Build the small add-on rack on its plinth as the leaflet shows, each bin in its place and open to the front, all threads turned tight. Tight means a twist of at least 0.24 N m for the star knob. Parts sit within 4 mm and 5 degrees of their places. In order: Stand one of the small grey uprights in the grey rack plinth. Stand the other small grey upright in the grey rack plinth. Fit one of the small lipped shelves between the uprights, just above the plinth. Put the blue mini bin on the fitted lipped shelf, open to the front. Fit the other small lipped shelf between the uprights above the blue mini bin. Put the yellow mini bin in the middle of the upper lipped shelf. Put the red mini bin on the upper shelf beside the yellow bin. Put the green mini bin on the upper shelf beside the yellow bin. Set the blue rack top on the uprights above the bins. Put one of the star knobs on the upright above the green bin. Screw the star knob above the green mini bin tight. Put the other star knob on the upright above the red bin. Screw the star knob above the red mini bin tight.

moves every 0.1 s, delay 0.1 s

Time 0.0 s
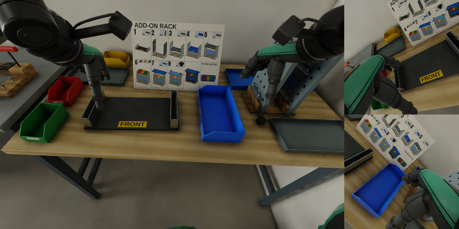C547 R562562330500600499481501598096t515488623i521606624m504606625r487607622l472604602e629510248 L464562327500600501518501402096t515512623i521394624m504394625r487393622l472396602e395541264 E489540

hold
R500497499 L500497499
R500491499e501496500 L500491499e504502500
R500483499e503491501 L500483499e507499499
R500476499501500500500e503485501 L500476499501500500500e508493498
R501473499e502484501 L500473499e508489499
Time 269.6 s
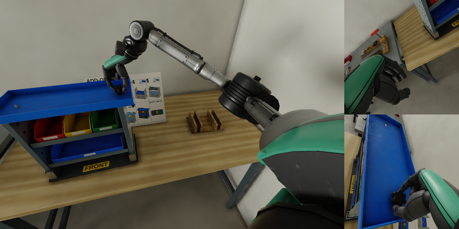C539 R456570374495600499403495524020t515522624i515570626m507545569r490542562l478541556e552552333 L361584251501600497536497407022t515472625i522435625m504435625r487435621l472433609e405574165 E466538

Rt497498500i504503500
R500500500t489500500i511500500
Rt483505500i516495500
Rt483508500i515492500
Rt491510499i507491499
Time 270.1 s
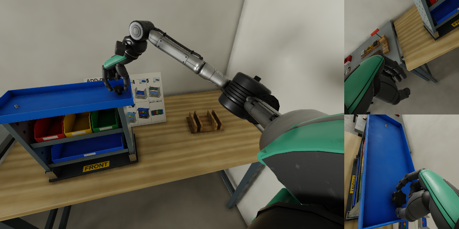C539 R456570373495600499403496524021t502522625i529570626m506545569r490542562l478541556e552552333 L361584251501600497536497407022t515472625i522435625m504435625r487435621l472433609e405574165 E466538

Rt502512499i499489498
Rt510514499i493486497
Rt511513499i493487497
Rt512509500i493490497
Rt513508499i493490496
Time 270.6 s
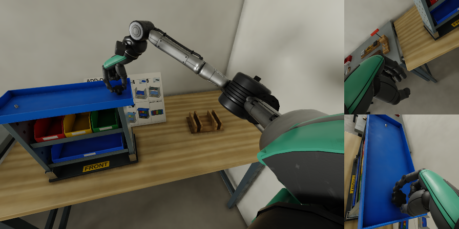C539 R456570373495600499403495524007t498531624i531561626m506545569r490542562l478541556e551552333 L361584251501600497536497407022t515472625i522435625m504435625r487435621l472433609e405574165 E466538

Rt513508499i492490496
Rt514510498i492490496
Rt514511497i491490496
Rt514512497i492489496
Rt513514496i493488496
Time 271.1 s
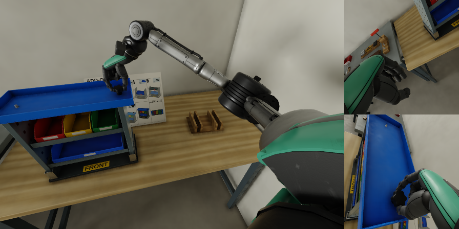C539 R456570374495600499403496524016t506525624i522567626m506545569r490542562l478541556e551552333 L361584251501600497536497407022t515472625i522435625m504435625r487435621l472433609e405574165 E466538

Rt512515496
Ri498486496
Rt504498500i498502500
Rt502496500i499505500
Rt499496500i501504500
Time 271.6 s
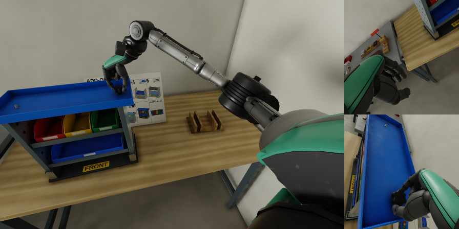C539 R456570374495600499403495524020t515522625i515570626m507545569r490542562l478541556e551552333 L361584251501600497536497407022t515472625i522435625m504435625r487435621l472433609e405574165 E466538

Rt492499500i508502500
Rt484503500i514497500
Rt482507500i516493500
Rt488509499i511491499
Rt498511499i502490499
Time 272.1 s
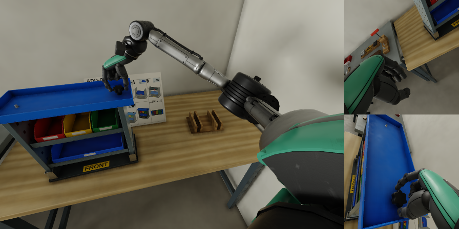C539 R456570373495600499403496524018t498524625i531568626m506545569r490542562l478541556e552552333 L361584251501600497536497407022t515472625i522435625m504435625r487435621l472433609e405574165 E466538

Rt507513499i495488498
Rt511514499i493486497
R500500500t512510500i493489497
Rt512509499
Rt513509499i492490496
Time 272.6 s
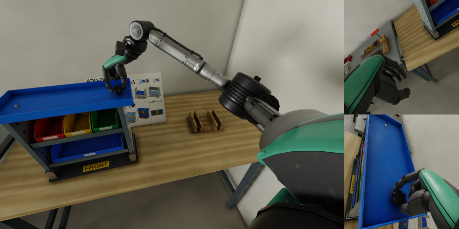C539 R456570374495600499403495524009t499530625i531562626m506545569r490542562l478541556e551552333 L361584251501600497536497407022t515472625i522435625m504435625r487435621l472433609e405574165 E466538

Rt513510498i492490496
Rt514511497i492490495
Rt514512496i492489495
Rt514513496i493488496
Rt512514496i494487496
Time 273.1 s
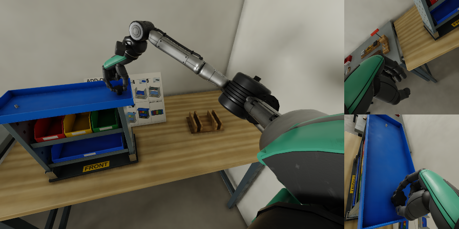C539 R456570374495600499403496524017t508525624i521567625m506545569r490542562l478541556e551552333 L361584251501600497536497407022t515472625i522435625m504435625r487435621l472433609e405574165 E466538

Rt510515496
Rt503500500i497501500
Rt502497499i499504500
Rt501496500i500505500
Rt496498500i505503500
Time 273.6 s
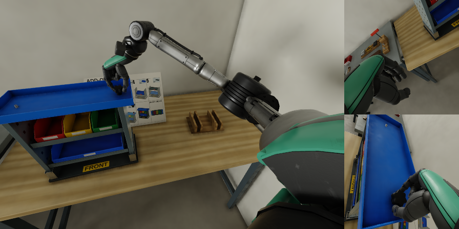C539 R456570373495600499403495524022t516521624i515571625m507545569r490542562l478541556e551552333 L361584251501600497536497407022t515472625i522435625m504435625r487435621l472433609e405574165 E466538

Rt487501500i512499500
Rt482506500i516494500
Rt484508500i514492500
Rt494510500i506491500
Rt504513499i498488498
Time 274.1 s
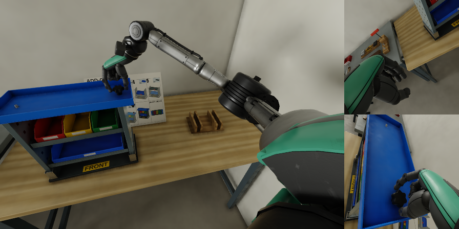C539 R456570373495600499403496524015t496525624i533566626m506545569r490542562l478541556e552552333 L361584251501600497536497407022t515472625i522435625m504435625r487435621l472433609e405574165 E466538

Rt510515499i492486497
Rt513510500
hold
Rt513509499i493489496
Rt512510498i492489496
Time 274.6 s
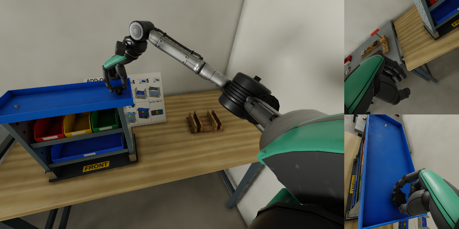C539 R456570374495600499403495524010t501529625i531563626m506545569r490542562l478541556e551552333 L361584251501600497536497407022t515472625i522435625m504435625r487435621l472433609e405574165 E466538

Rt513511497i491489495
Rt513512496i491489495
Rt513513496i492488495
Rt513515496i494487496
Ri496486496
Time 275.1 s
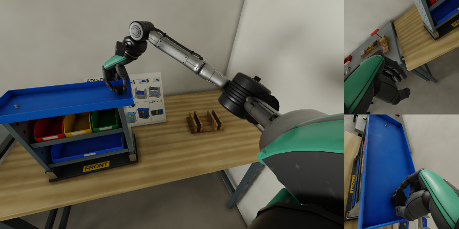C539 R456571374495600499403496524018t510524624i519568625m506545569r490542562l478541556e552552333 L361584251501600497536497407022t515472625i522435625m504435625r487435621l472433609e405574165 E466538

Rt504501499i497500500
Rt502498499i499503500
Rt501496499i500505500
Rt498497500i502503500
Rt491500500i509500500
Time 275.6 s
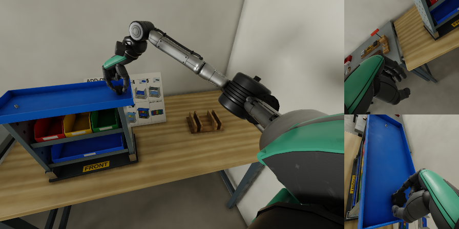C539 R456570373495600499403495524023t516520624i515572625m507545569r490542562l478541556e551552333 L361584251501600497536497407022t515472625i522435625m504435625r487435621l472433609e405574165 E466538

Rt484504500i515496500
Rt482508500i516492500
Rt489509500i510492500
Rt500511500i501490499
Rt509514499i494487497
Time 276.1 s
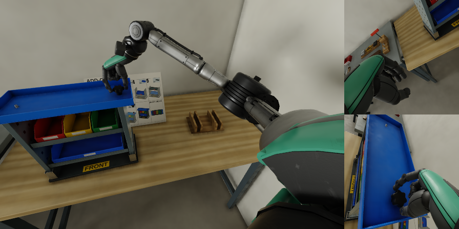C539 R456570374495600499403496524012t496527624i534565626m506545569r490542562l478541556e552552333 L361584251501600497536497407022t515472625i522435625m504435625r487435621l472433609e405574165 E466538

Rt511515499i492486496
Rt513510500i493489497
Rt513509499i492489496
Rt513510499i491489496
Rt513511497i491489495
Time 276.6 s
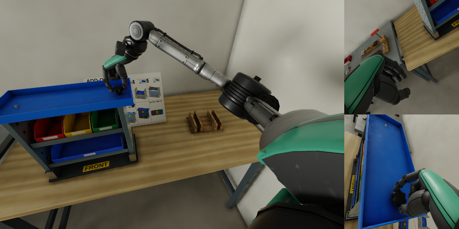C539 R456570374495600499403495524012t501528625i530564626m506545569r490542562l478541556e552552333 L361584251501600497536497407022t515472625i522435625m504435625r487435621l472433609e405574165 E466538

Rt514512497i492488496
Rt514513496i493488495
Rt513514496i493487496
Rt511515496i494486496
Rt509516496
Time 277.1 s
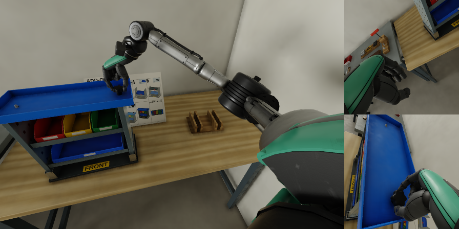C539 R456571374495600499403496524018t512523625i518568626m506545569r490542562l478541556e551552333 L361584251501600497536497407022t515472625i522435625m504435625r487435621l472433609e405574165 E466538

Rt502499500i498501500
Rt500496500i499504500
Ri501504500
Rt493499500i506502500
Rt486502500i513498500
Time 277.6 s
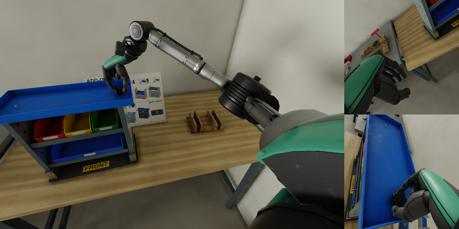C539 R456570373495600499403495524024t515520625i515573626m507545569r490542562l478541556e552552333 L361584251501600497536497407022t515472625i522435625m504435625r487435621l472433609e405574166 E466538

Rt482507500i517493500
Rt486509499i513491499
Rt496510499i505491499
Rt506513499i496488498
Rt511515499i492486497
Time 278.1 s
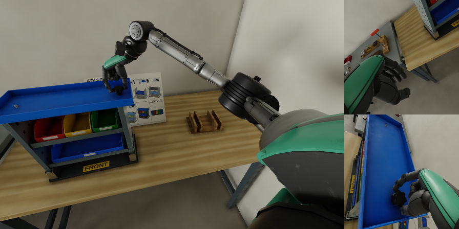C539 R456570373495600499403496524011t496528624i533563625m506545569r490542562l478541556e551552333 L361584251501600497536497407022t515472625i522435625m504435625r487435621l472433609e405574165 E466538

Rt513511500i492488497
R500500500
Rt513510499i492489496
Rt513511498i491489496
Rt514512497i491488495
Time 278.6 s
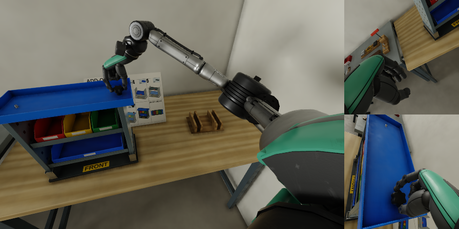C539 R456570374495600499403495524013t501527625i529565626m506545569r490542562l478541556e551552333 L361584251501600497536497407022t515472625i522435625m504435625r487435621l472433609e405574165 E466538

Rt514513496i492488495
Rt513514496i493487496
Rt512515496i494486496
Rt510516496
Rt503501499i496500499
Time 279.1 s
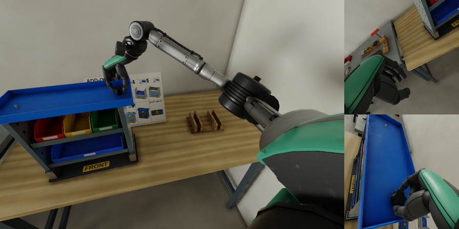C539 R456570374495600499403495524019t514523625i517569626m506545569r490542562l478541556e551552333 L361584251501600497536497407022t515472625i522435625m504435625r487435621l472433609e405574165 E466538

Rt501498499i498503499
Rt500497500i499504500
Rt497498500i504502500
Rt489500500i511499500
R500500500t483505500i516495500
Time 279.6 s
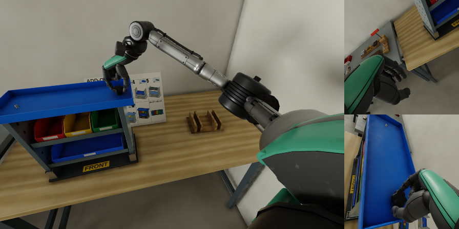C539 R456570374495600499403496524024t514520624i517573625m506545569r490542562l478541556e552552333 L361584251501600497536497407022t515472625i522435625m504435625r487435621l472433609e405574166 E466538

Rt483508500i515492500
Rt492510500i508492500
Rt502512499i499489498
Rt510514499i493486497
Rt511515498i491485496
